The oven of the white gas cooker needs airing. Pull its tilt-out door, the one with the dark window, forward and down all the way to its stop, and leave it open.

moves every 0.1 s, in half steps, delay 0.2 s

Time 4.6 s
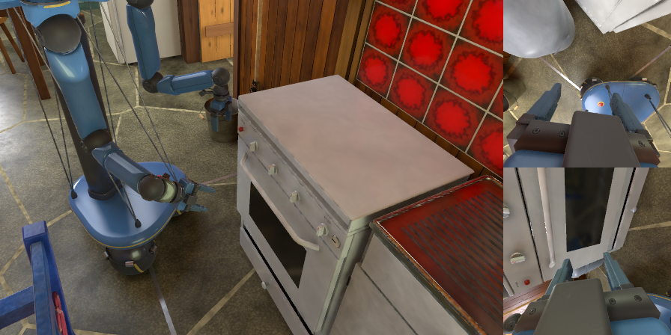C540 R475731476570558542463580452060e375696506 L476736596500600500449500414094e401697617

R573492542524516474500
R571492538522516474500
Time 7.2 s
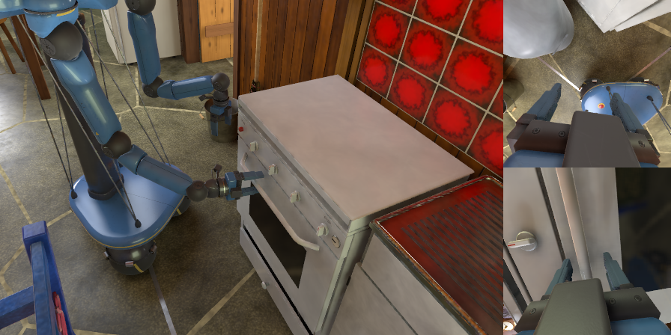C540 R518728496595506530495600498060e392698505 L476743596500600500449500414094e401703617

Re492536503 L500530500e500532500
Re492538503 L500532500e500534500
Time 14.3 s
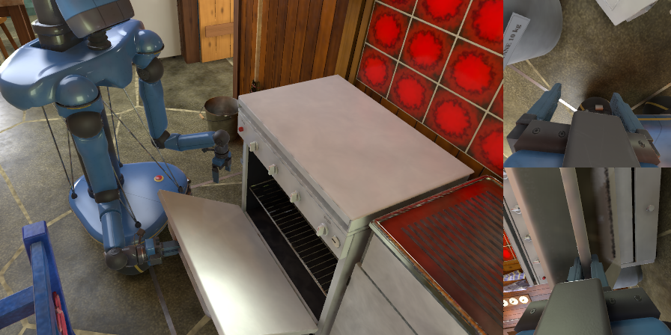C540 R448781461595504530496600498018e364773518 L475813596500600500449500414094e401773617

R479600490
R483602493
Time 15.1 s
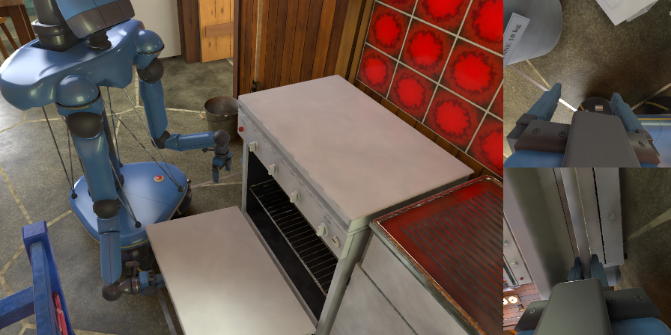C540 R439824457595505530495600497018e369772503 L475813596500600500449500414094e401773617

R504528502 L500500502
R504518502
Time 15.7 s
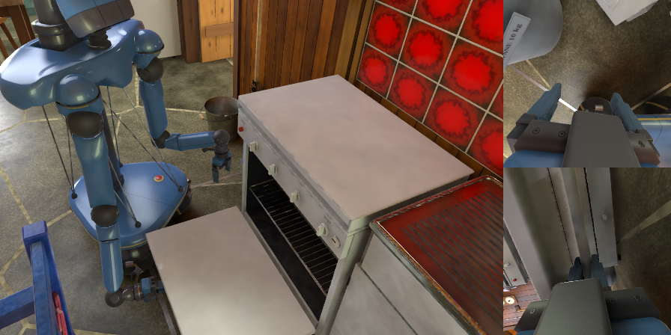C540 R439833457595506530495600497018e372769490 L475813597500600500449500414094e401773617

R502508502500500504520
hold
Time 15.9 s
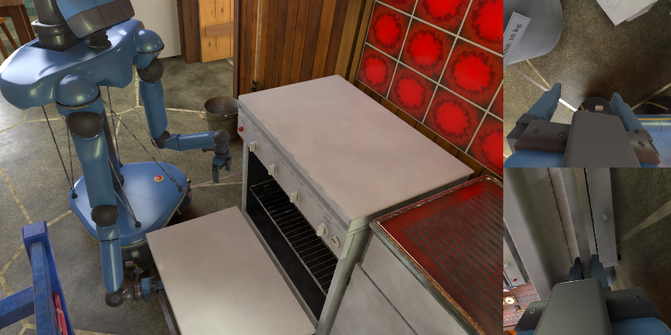C540 R439833457595506530495600497018e372770490 L475813597500600500449500414094e401773617

hold
hold
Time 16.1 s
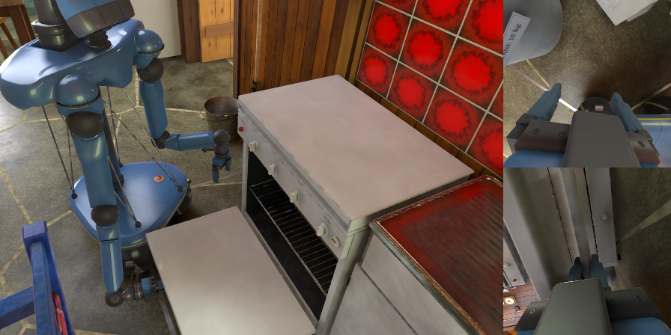C540 R439833457595506530495600497018e371770491 L475813597500600500449500414094e401773617

hold
L500500500
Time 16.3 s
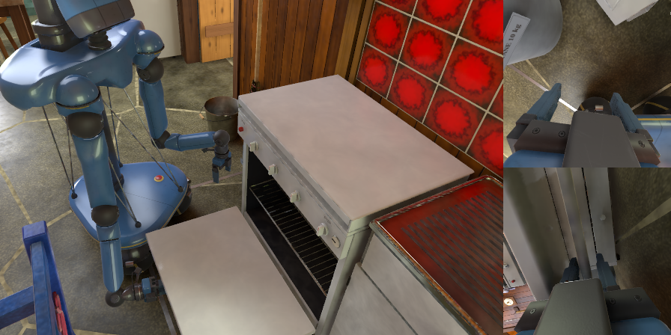C540 R439834457595507530494600497038e371770491 L475813596500600500449500414094e401773617

R490500497
R473498492
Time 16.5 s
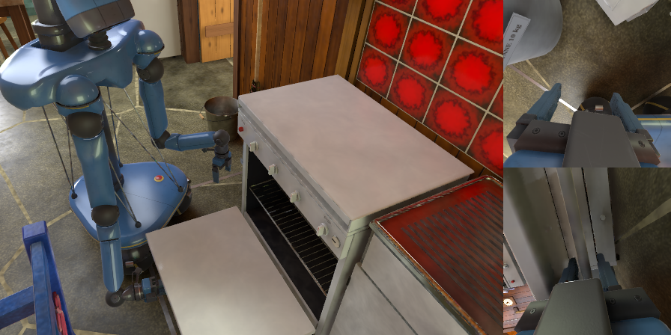C540 R439834457595507530493600497038e372770491 L476813596500600500449500414094e401773617

R449496484498500502500
R428496476497500508500
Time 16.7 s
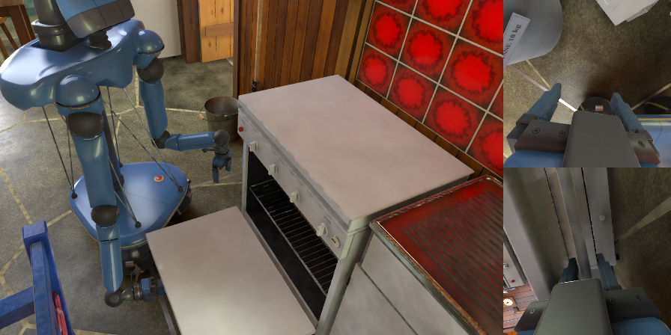C540 R437834457595507530493600497038e371770491 L476813596500600500449500414094e401773617

R418492473495500516500
R416482473494500522500
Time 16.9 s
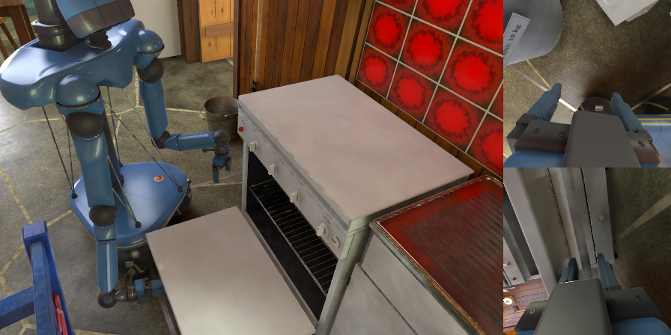C540 R431834455595509530492600496038e369770491 L476813596500600500449500414094e401773617

R428474478494500522500
R445472484495500518500
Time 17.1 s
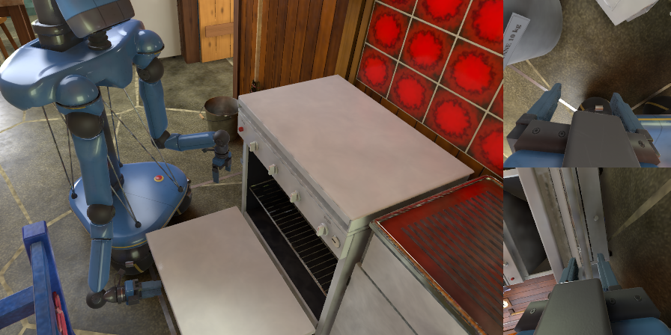C540 R421833452594516530485599494038e367771493 L476813596500600500449500414094e401773617

R467478491497500512500
hold
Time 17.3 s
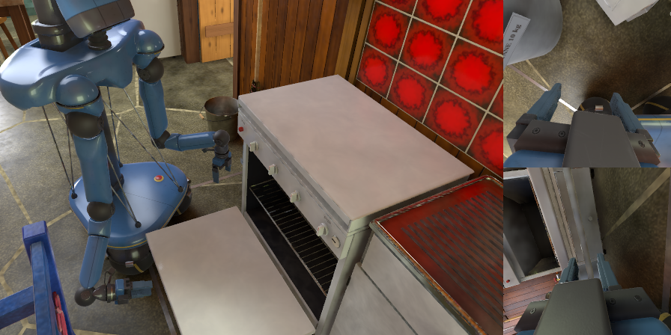C540 R414830449593524529477597492038e365772498 L476813596500600500449500414094e401773617

hold
hold
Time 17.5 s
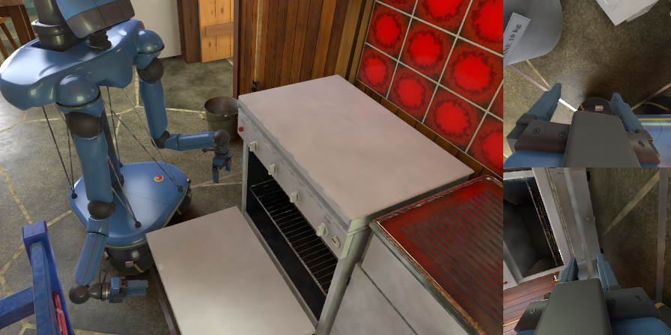C540 R411827448592528529474596491038e364772501 L476813596500600500449500414094e401773617

hold
hold
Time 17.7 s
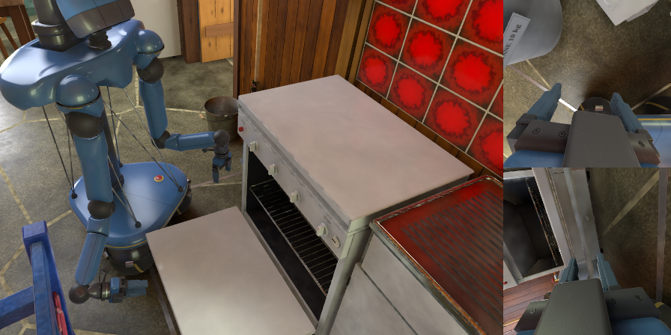C540 R411828448592528529474596491038e364772501 L476813596500600500449500414094e401773617

hold
hold
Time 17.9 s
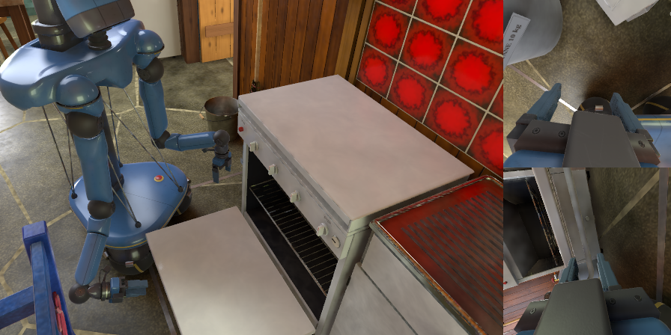C540 R411828448592528529474596491038e364772501 L476813596500600500449500414094e401773617

hold
hold
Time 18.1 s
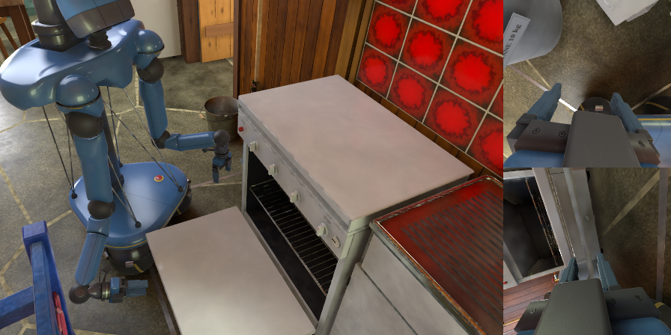C540 R411828448592528529474596491038e364772501 L476813596500600500449500414094e401773617

hold
hold
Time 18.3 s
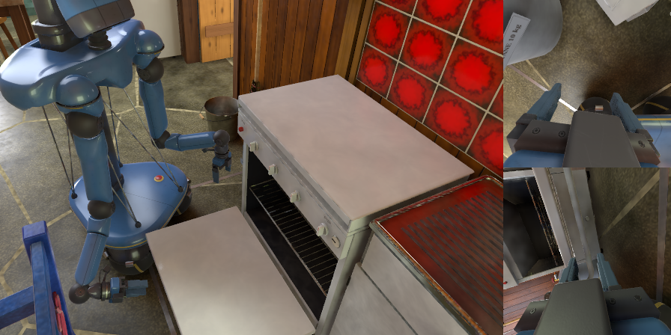C540 R411828448592528529474596491038e364772501 L476813596500600500449500414094e401773617

done
